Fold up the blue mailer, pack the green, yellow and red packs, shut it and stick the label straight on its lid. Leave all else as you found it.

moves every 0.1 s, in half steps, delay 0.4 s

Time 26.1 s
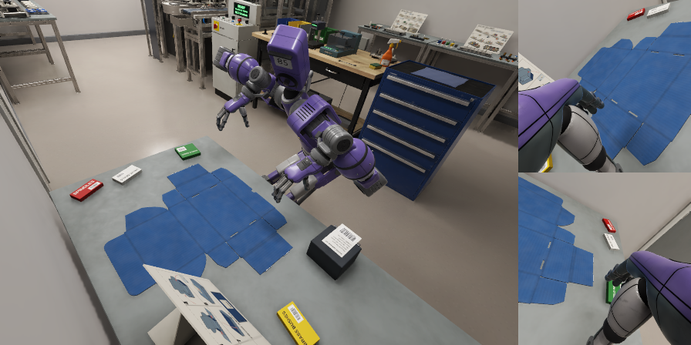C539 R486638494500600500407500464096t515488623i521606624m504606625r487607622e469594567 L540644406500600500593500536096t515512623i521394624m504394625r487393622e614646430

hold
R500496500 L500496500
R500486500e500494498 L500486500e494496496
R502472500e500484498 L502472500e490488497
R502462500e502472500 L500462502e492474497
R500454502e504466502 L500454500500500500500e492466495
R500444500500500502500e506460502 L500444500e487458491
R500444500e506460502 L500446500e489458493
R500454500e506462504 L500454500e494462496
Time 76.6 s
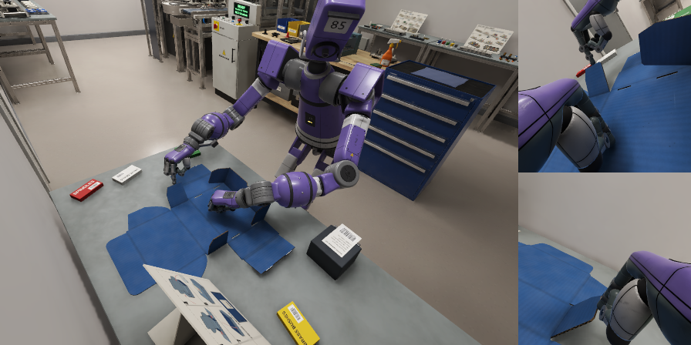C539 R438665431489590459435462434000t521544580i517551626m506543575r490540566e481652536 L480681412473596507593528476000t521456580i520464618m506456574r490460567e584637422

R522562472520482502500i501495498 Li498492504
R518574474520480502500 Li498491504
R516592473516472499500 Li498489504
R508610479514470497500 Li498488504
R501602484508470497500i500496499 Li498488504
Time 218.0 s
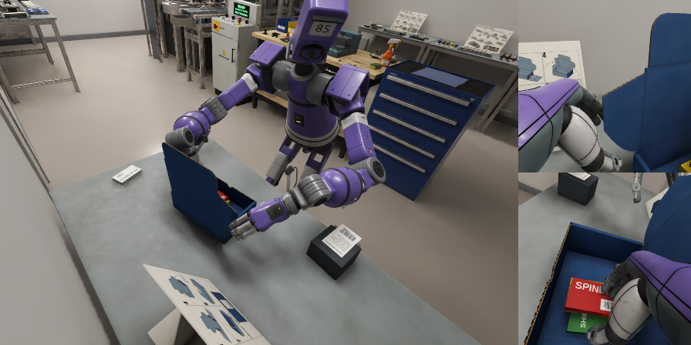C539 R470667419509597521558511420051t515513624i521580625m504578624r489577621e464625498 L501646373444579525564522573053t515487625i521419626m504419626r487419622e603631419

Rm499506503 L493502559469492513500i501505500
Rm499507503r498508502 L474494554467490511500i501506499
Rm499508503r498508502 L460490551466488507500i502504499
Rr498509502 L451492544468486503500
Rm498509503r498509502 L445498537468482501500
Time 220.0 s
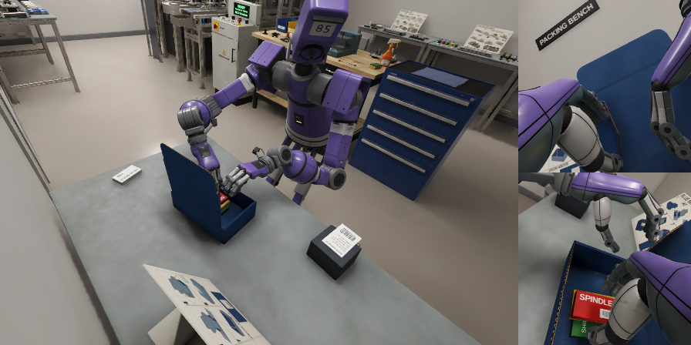C539 R473652426505600501553498415054t515513624i521580625m503585626r487583622e456630511 L491642401443565450536575556056t515488625i522417625m504418626r487418622e590666456

R463476569473512490500 L499434532486498503500i499499500r500493500
R461480569475512490500e499506610 L487438519486498505500t500502499e471480468
R465482565477510490500 L472444502486500505500e468472454
R477488540485506493500 L454466478486500505500e467474463
L438488457486498505500e471470460
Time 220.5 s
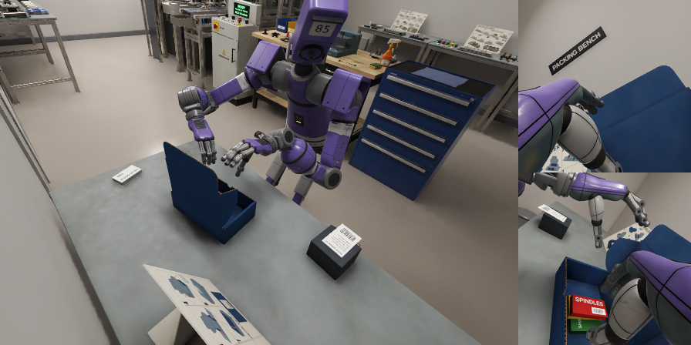C539 R467641443513596475542472414053t515513624i521580625m504581626r487581621e451636536 L491624409442556441532583547096t515511624i521393624m504395625r487395622e586666456

R500500498500500500500 L435502445486498505500e473470466
R500502498 L439504445488500505500e474472472
L461504469492500503500e485484483
L487502489
hold
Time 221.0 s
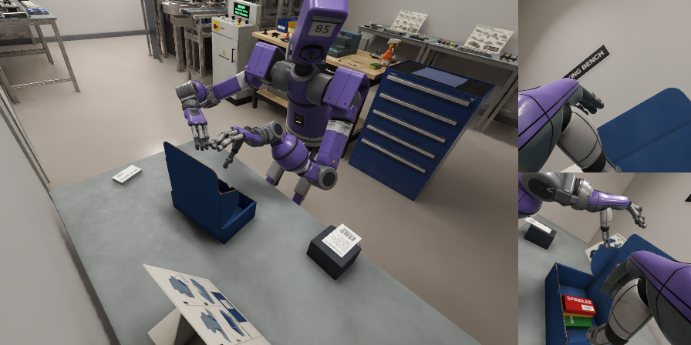C539 R461637453516591461535458416053t515513624i521580625m504581626r487581621e451637556 L480613404441545433527589536096t515512623i521394624m504394625r487393622e577660447

hold
hold
hold
hold
R500502500
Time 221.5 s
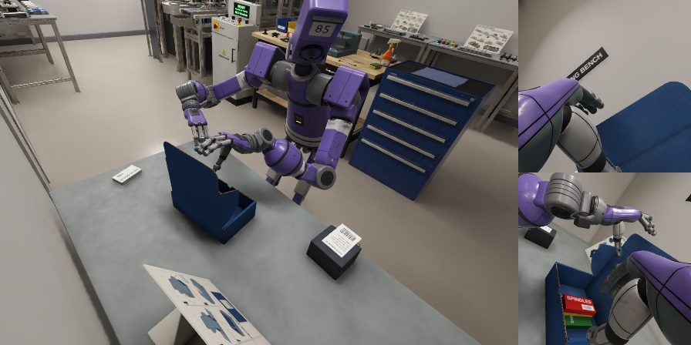C539 R461638453516591461535458416053t515513624i521580625m504581626r487581621e451637556 L474614398440541431526591532096t515512623i521394624m504394625r487393622e574656443

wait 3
L496500496
L479502484496500502500e489490493
L466502471492500503500e484478479
L472502478e488480481
L491500491
